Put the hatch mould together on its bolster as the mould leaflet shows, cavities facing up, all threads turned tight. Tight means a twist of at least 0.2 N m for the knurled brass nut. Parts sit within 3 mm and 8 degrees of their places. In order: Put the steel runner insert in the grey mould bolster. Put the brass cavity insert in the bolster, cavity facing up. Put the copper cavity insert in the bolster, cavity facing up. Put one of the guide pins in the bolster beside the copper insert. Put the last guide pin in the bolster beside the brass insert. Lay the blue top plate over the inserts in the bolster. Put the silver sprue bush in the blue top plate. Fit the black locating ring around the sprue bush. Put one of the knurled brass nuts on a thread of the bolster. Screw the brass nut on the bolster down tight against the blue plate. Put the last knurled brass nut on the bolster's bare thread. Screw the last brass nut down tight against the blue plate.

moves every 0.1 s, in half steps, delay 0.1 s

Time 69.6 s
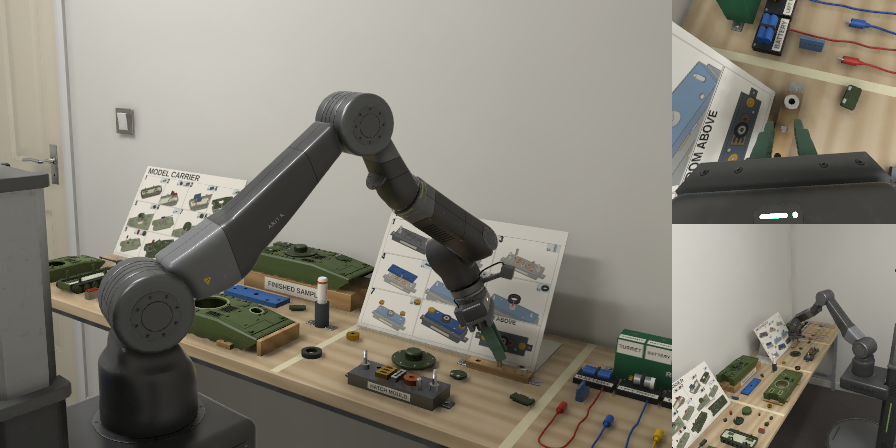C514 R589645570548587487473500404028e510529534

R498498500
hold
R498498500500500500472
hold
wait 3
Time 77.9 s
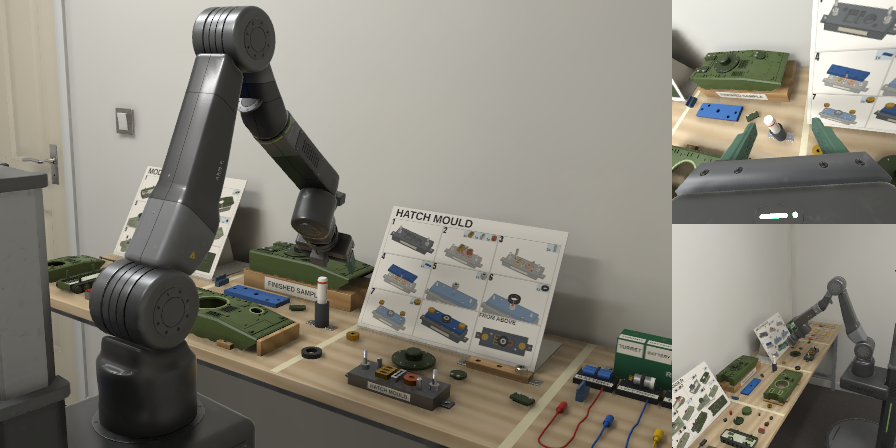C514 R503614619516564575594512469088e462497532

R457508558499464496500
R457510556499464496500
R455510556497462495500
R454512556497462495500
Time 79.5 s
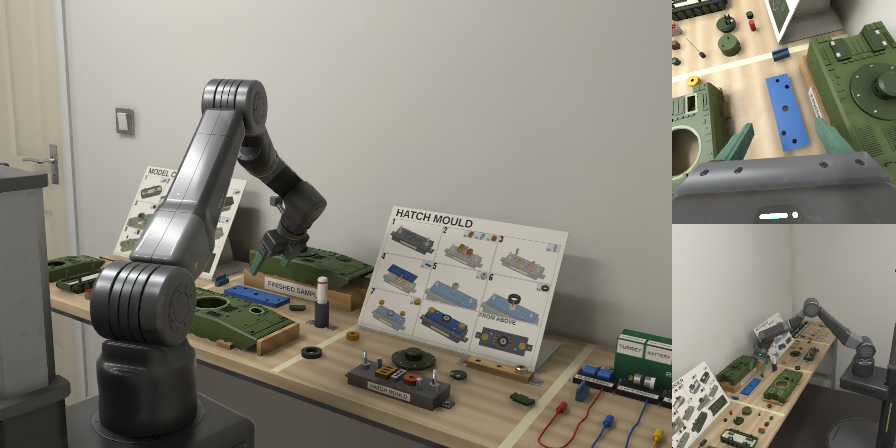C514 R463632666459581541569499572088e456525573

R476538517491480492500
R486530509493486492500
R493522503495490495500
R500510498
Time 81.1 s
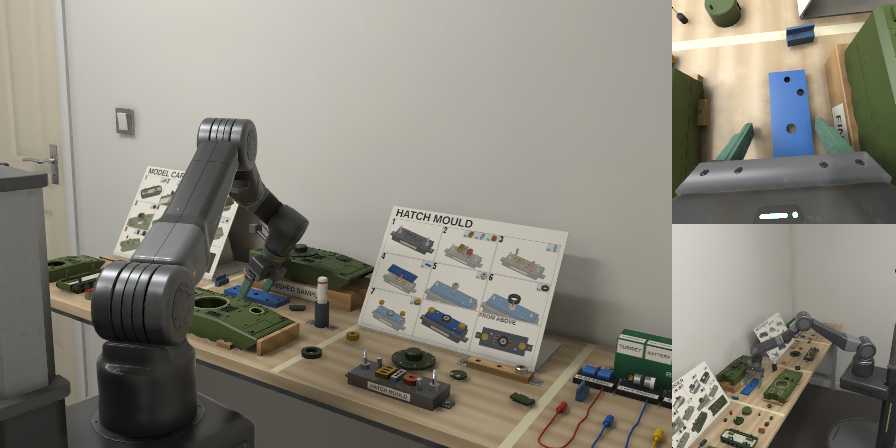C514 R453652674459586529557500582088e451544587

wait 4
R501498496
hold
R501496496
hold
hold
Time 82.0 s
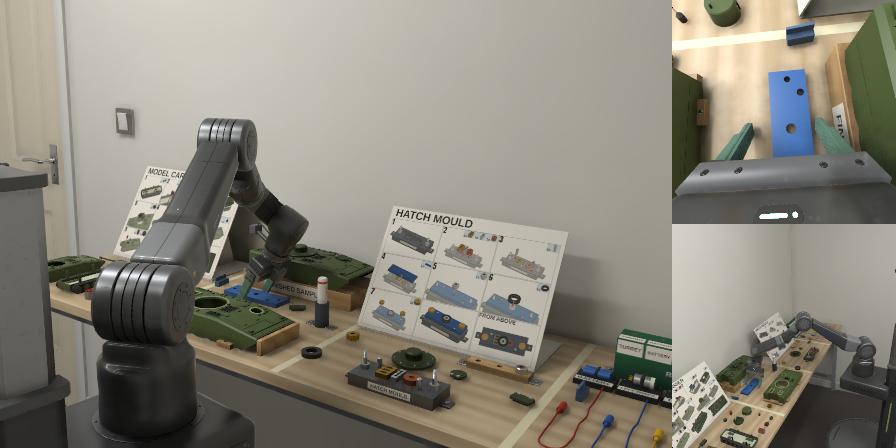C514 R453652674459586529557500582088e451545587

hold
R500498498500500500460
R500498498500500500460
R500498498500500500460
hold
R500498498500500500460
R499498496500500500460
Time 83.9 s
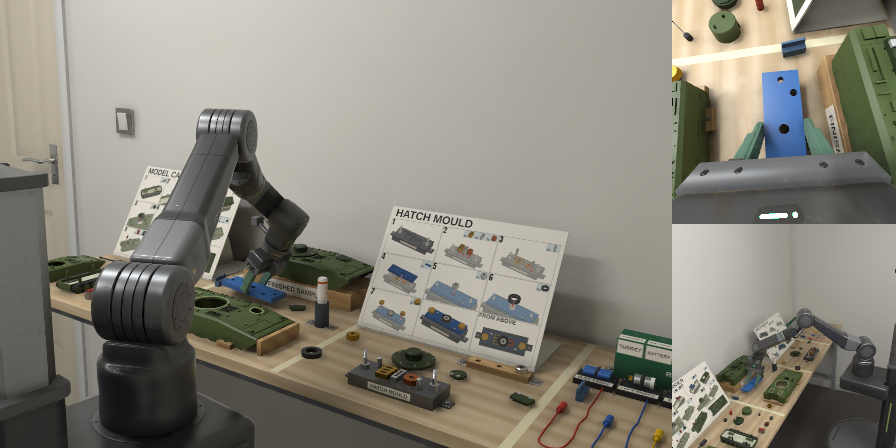C514 R453645674458583536564498577056e451538583

R496442442509532516500
R506454434505534513500
R514462433503534513500
R522470435501534513500
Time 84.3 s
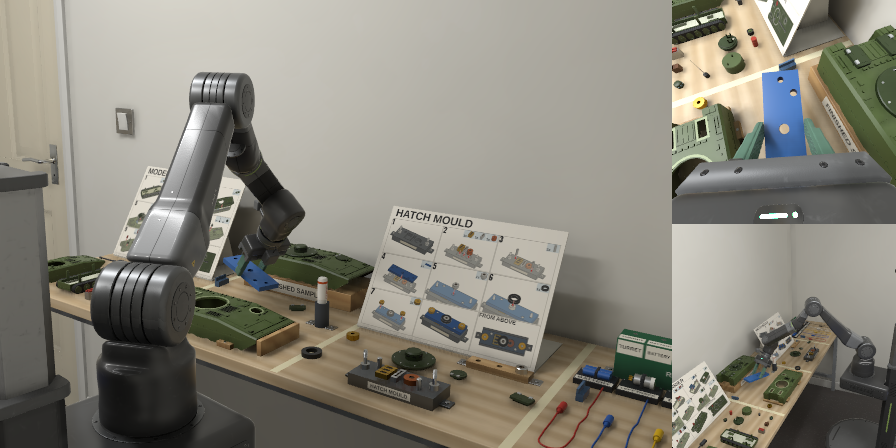C514 R453632664461575553581501559056e451521570

R528474436502536511500
R530476437502536509500
R532478437503536507500
R536480438501536506500
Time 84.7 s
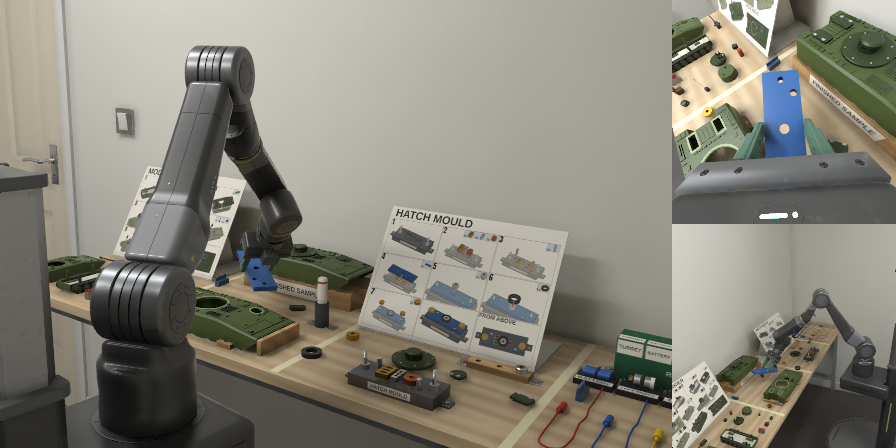C514 R459626650471571564594507534056e452510558

R538482438501536506500
R537484440501536504500
R539484441501536504500
R539486441501536504500
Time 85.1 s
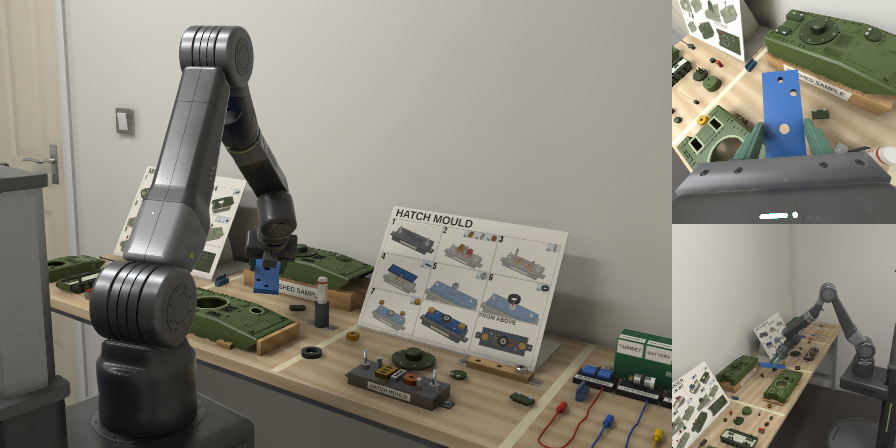C514 R467623637488570570599511506056e452503548

R539488441502536502500
R541490441500538502500
R543490442500538502500
R543490442500536502500
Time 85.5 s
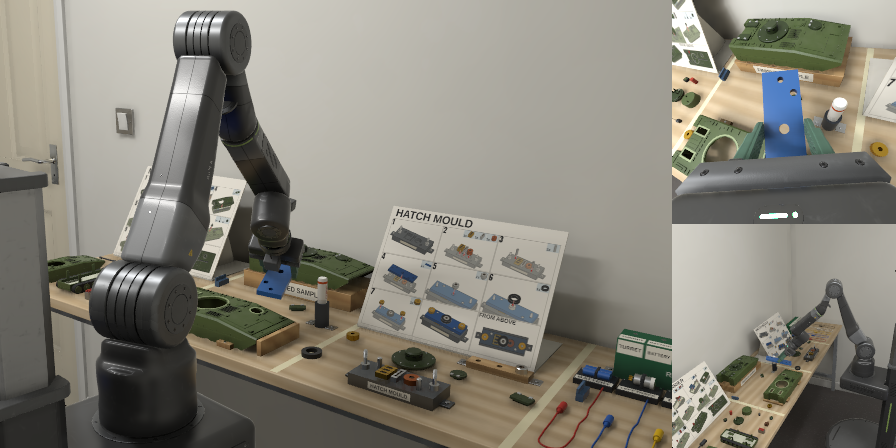C514 R476620624507570572597514478056e452498539

R543492442500536502500
R540492445500536502500
R540494447500534500500
R540496447498534502500e510492473
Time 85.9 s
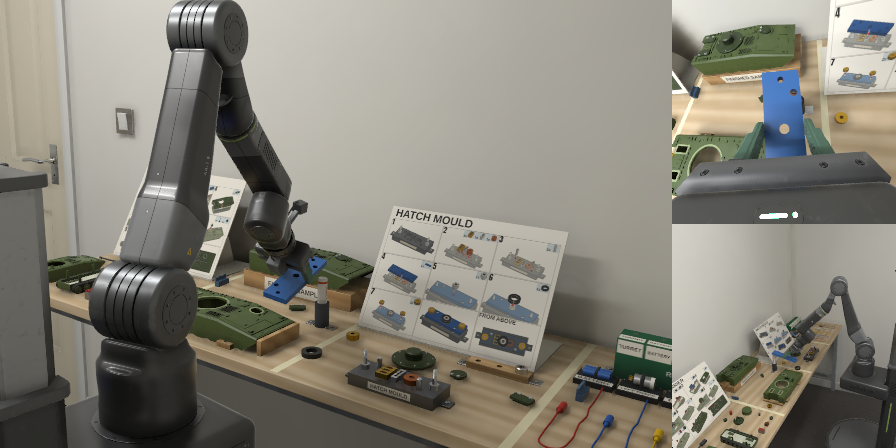C514 R486619612525570567586515452056e451494532

R540494445498536502500e510492473
R543496444498538502500e503494478
R542496446498538502500
R542496446497536504500
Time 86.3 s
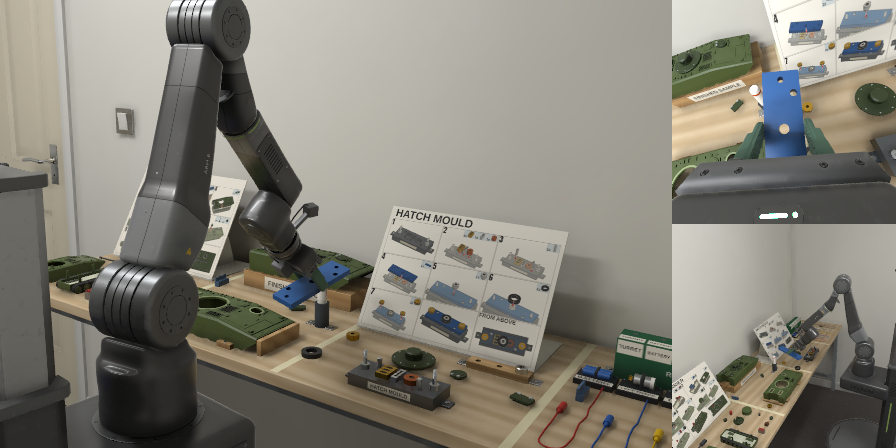C514 R495619600542572556569515430056e453492527

R542498446497536504500
R542500446498538502500
R540500447498538502500
R539500449497536504500
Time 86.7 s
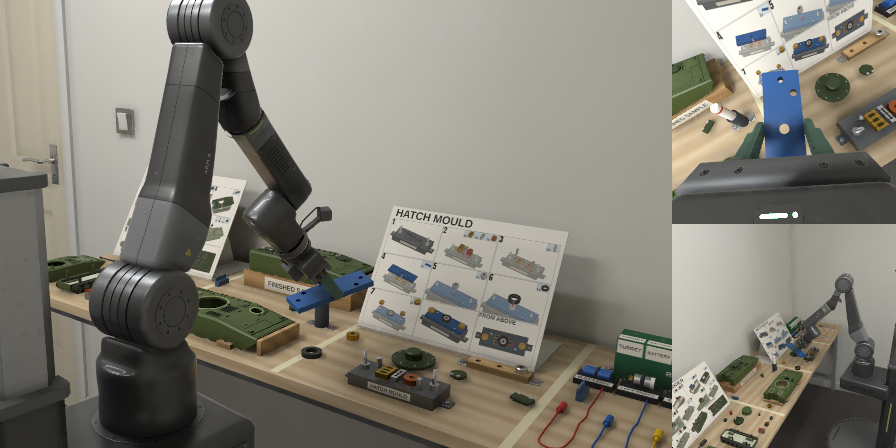C514 R505619588554574540546514412056e454492524

R541500449497536504500
R541502449497538504500
R539504451497538505500
R537506453495536505500
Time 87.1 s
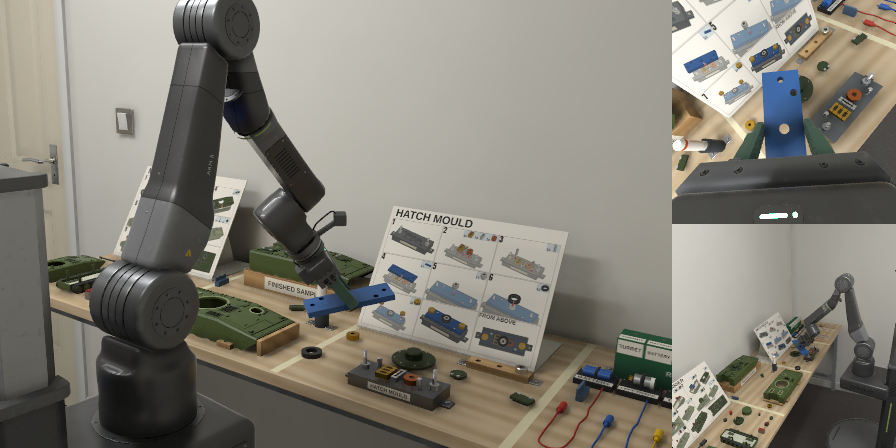C514 R514619577561576522519513403056e457492523

R539506453495536505500
R538506455497536505500
R538508457497536505500
R539512459496536507500
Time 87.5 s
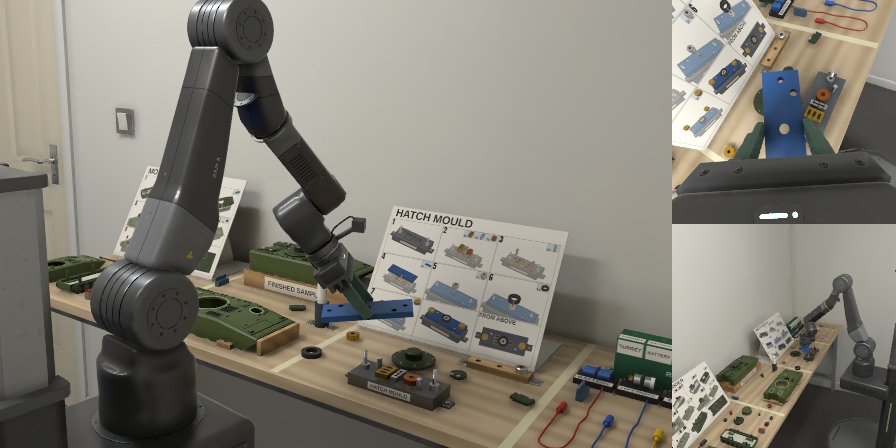C514 R523621566560580502490510401056e462494523

R539514461496536507500
R538518465498536508500
R536522473498534510500
R532526482496530509500
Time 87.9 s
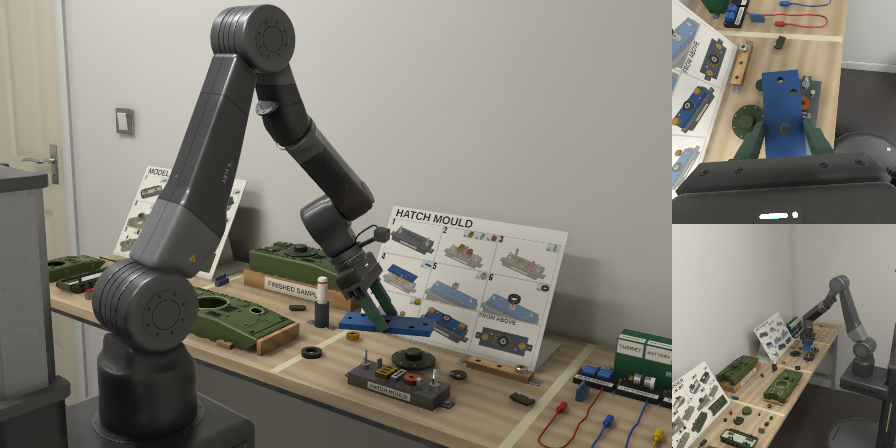C514 R532625558553583484462506408056e471497526

R526528491496524507500
R518524500499518506500
R509516504499512504500
R503508505500506502500
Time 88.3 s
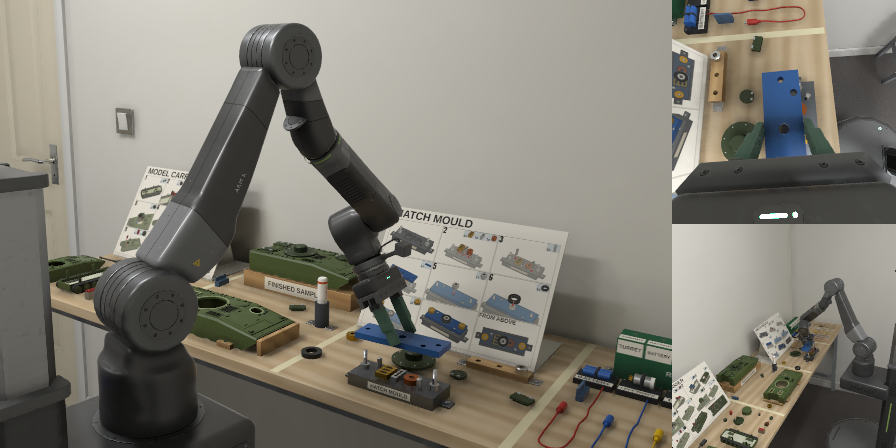C514 R538632556543586473445501417056e481503530

hold
hold
hold
hold
hold
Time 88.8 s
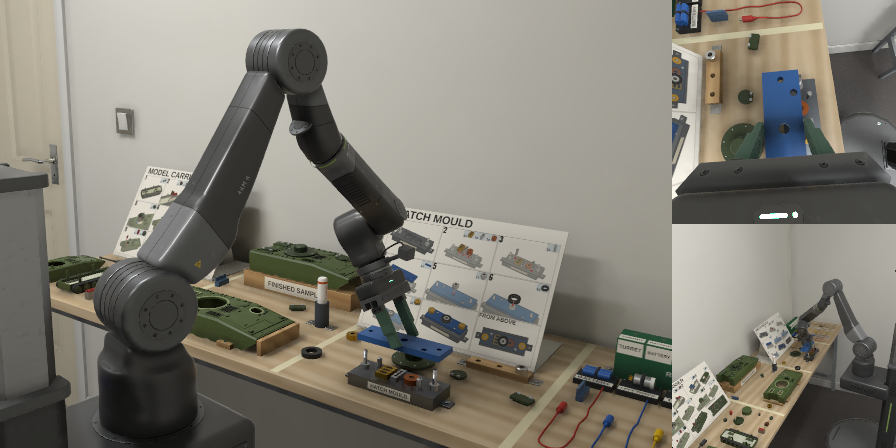C514 R539633557541587471442500418056e482505531

R496498501
hold
hold
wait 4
R498498491
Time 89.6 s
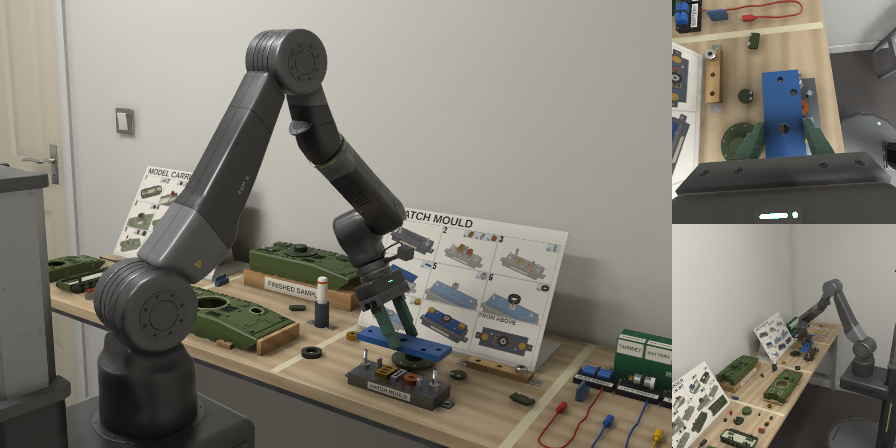C514 R539633557541587471443500418056e482505531

R494498482
R491500476
R488502471
R490502471
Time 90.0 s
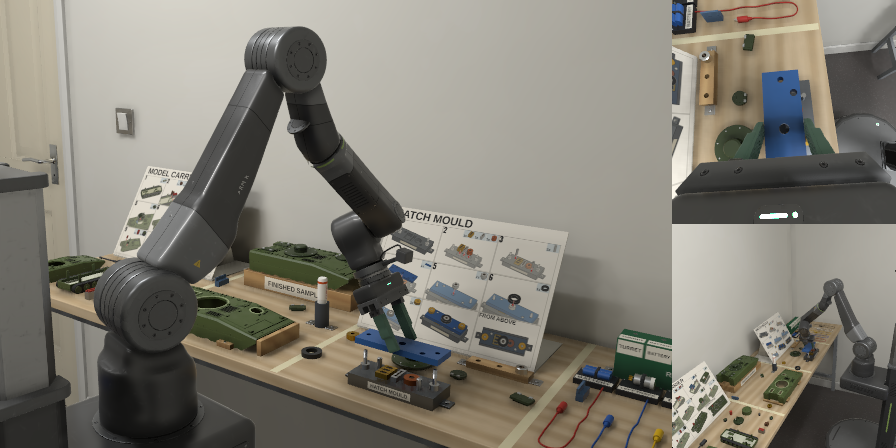C514 R537634553541587472443500418056e482504530

R491502474
R493504484
R495506493
R498508498
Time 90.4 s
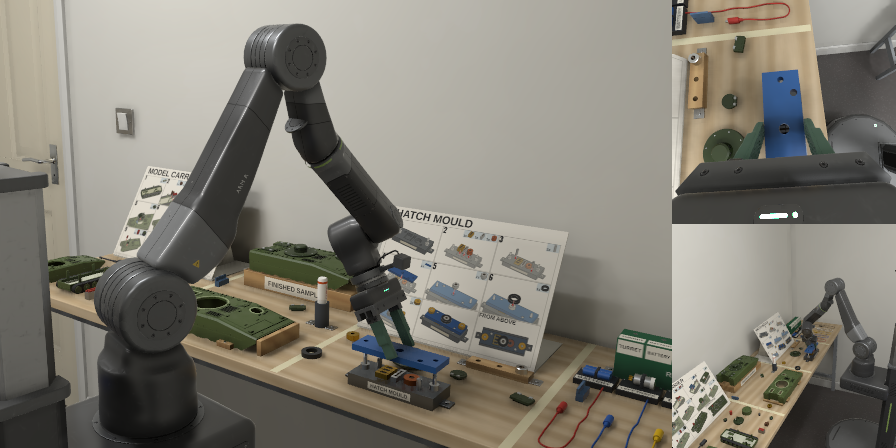C514 R536635548541587472443500418056e482503528

R498510500
R498514500
R498518500
R498516500
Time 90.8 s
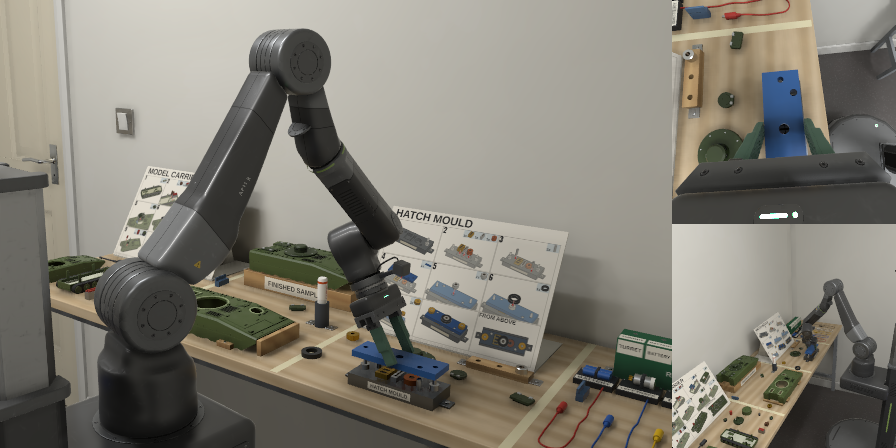C514 R536639548541587471443500418056e484505529

R498512500
R498510500
R498510500
R498508500
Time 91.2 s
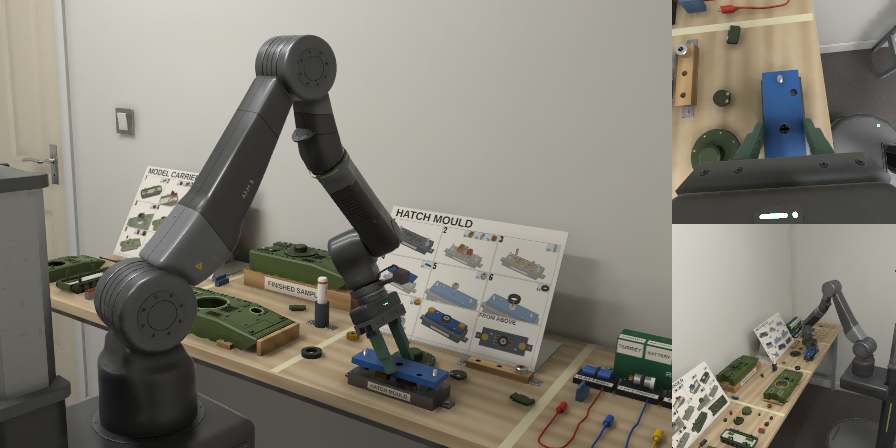C514 R536642548541587471443500418056e486507531

R498506500
hold
hold
R498500500500500500511
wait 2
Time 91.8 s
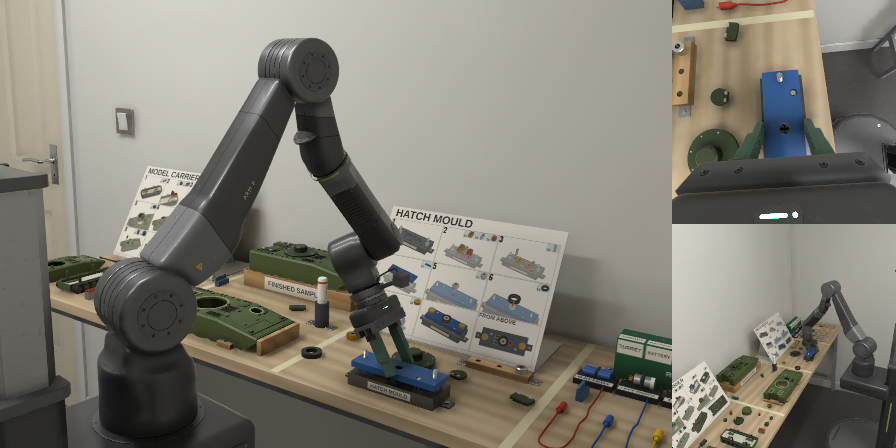C514 R536644548541587471443500418056e487508532

hold
hold
hold
R500482498500498498500
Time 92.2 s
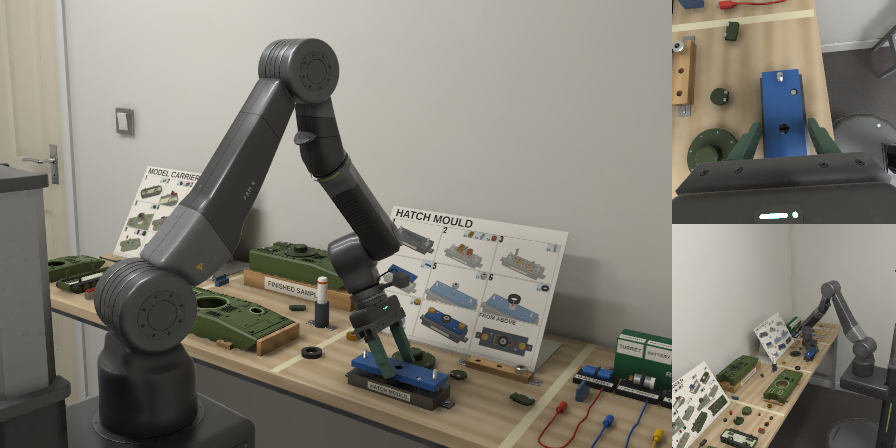C514 R536644548541587471443500418067e487508532

R506464501
R529454508500494500500
R558454514500488502500
R580464519500486500500
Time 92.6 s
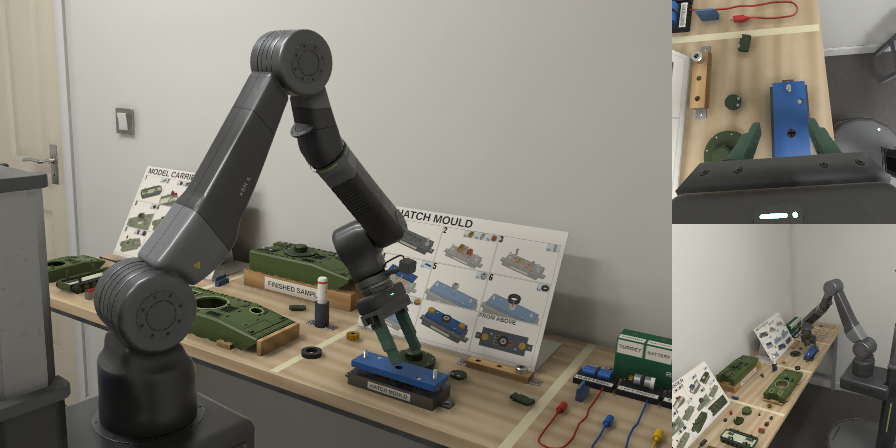C514 R541636550542586473446500416067e484505529

R589474523500484500475
R593482526500484500500
R595486526500486498500
R595492526500486498500
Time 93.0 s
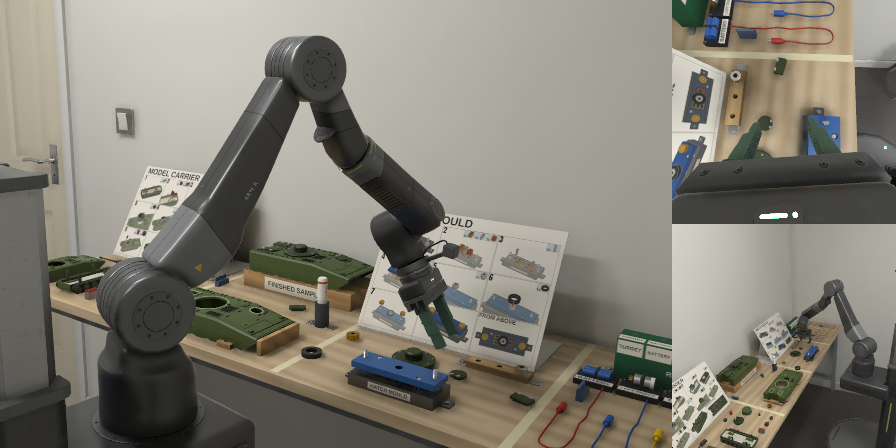C514 R561631555545587478456500410055e490507526

R595498526500484500500
R591506525500484500500
R585512522500486498500
R572518519500488498500
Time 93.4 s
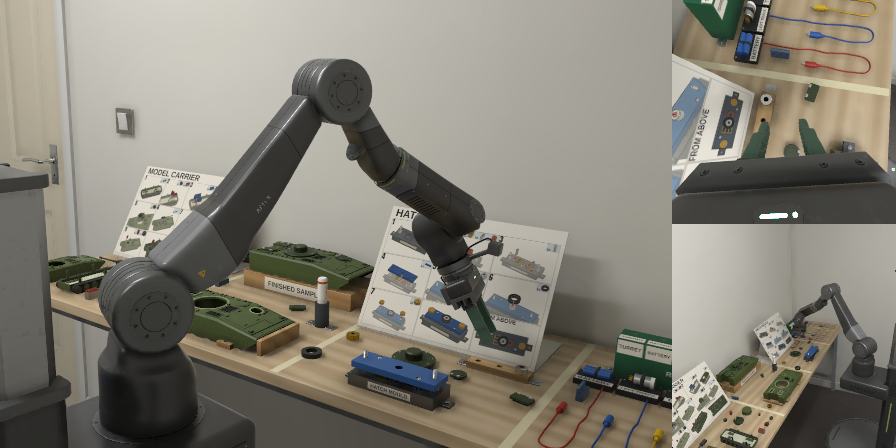C514 R582632561546587483466499406042e500516527

R554522515502490498500
R531522509502492498500
R511518504
R502510502
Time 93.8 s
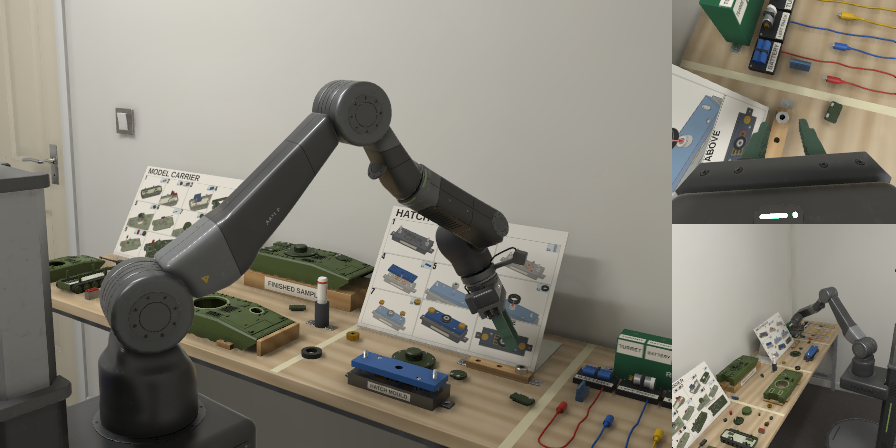C514 R593637564548587487473500404042e508524528

hold
hold
R496498499
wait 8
R506516499500498500500
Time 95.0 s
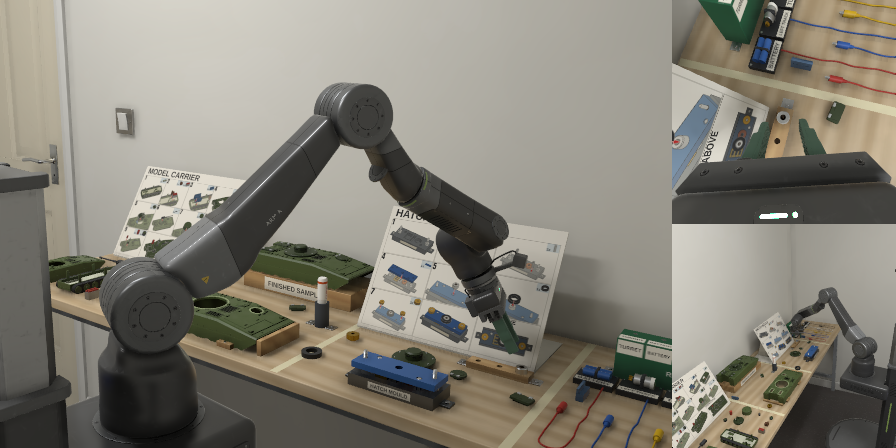C514 R593638564548587487473500404042e509525529

R515534499
R517538495
R515532495
R511526494
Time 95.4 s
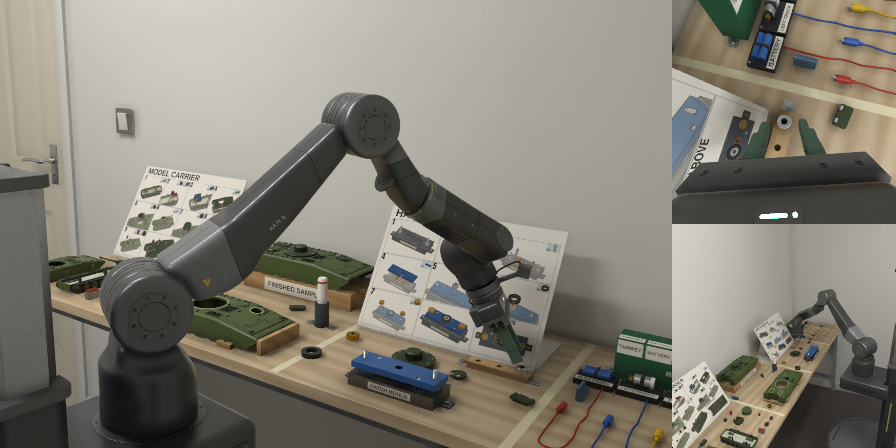C514 R596644564548587487474500404042e512529529

R511518496
R504508499
hold
hold
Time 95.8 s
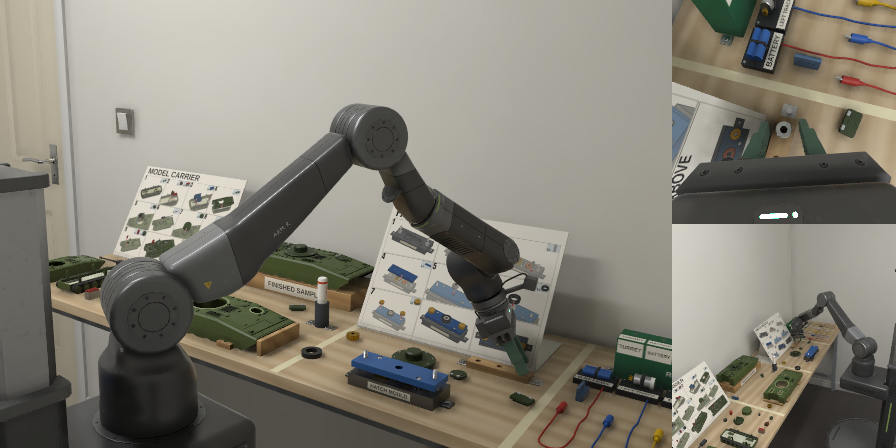C514 R599648563548587487474500404042e515533530

R498498500
R498498500498500500460
R498498500498500500460
R498498500500500500460
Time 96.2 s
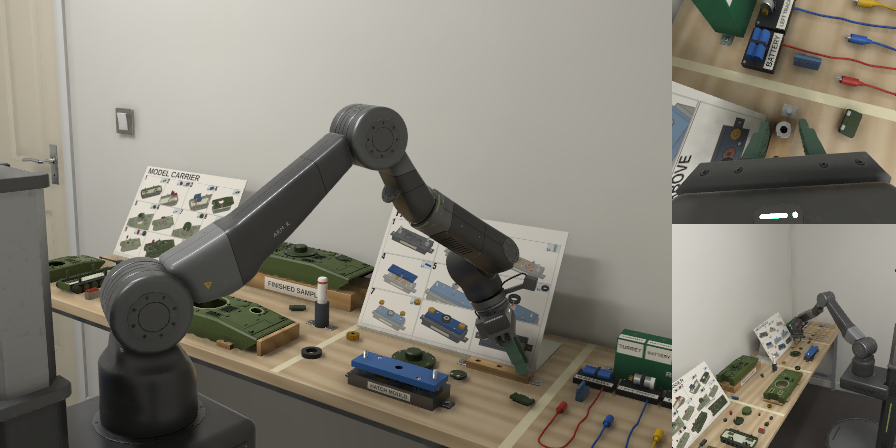C514 R598648563548587486474499404042e515533530

R498498500
R498498500500500498470
hold
R496498499500500500500
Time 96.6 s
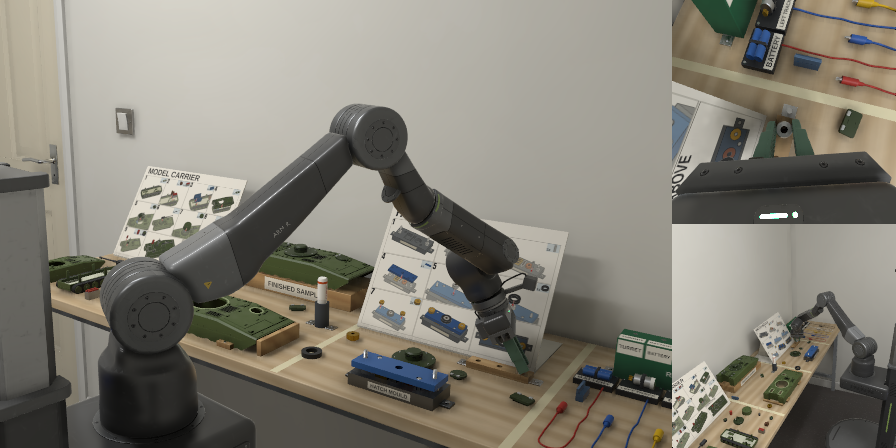C514 R599648563549586487474500404022e515533530

hold
R498498500
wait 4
R498486500
R498474500
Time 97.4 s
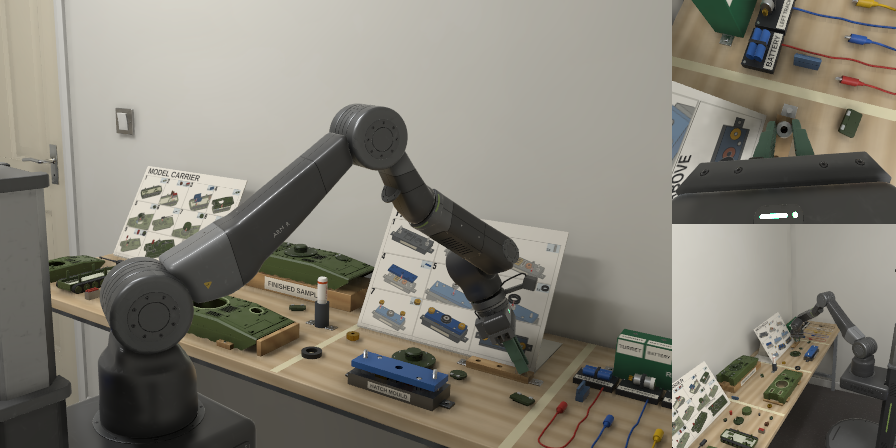C514 R598648563548587486474500404022e515533530

R496466499
R490464500
R466456495500496500500
R441448490500494500500
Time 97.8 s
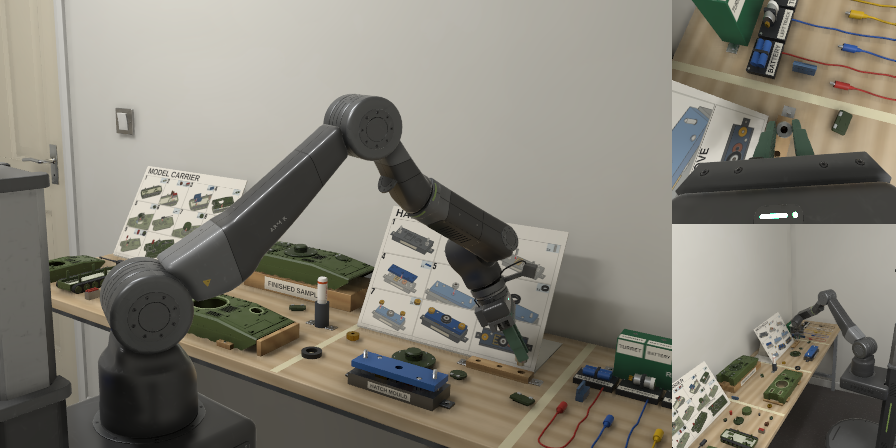C514 R597641563548587487474500403022e513529529

R422450483500494500500
R410462481500494500500
R404472480500494500500
R404476482500494502500
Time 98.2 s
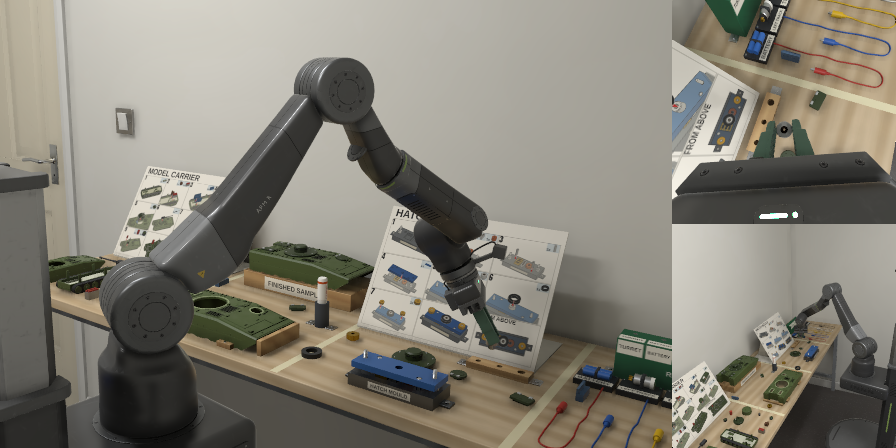C514 R579632559549586490479500402022e501515525

R402480481500494502500
R402486479500494500500
R400492479500494500500
R402496481500494502500
